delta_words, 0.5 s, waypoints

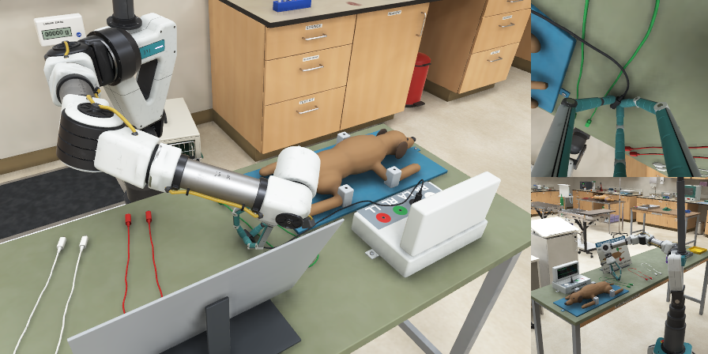R -18 717 753, -31 88 35, -75 0 -66, 6, tips 0 -15 198, 2 5 197, -6 5 198. Base. Camera 728, 2 59 81, 100 -3 0

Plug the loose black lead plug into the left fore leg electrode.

R right 10 up 50 away 20 tipaway 0 open 23t500525491i478480487m523481487 B500499500
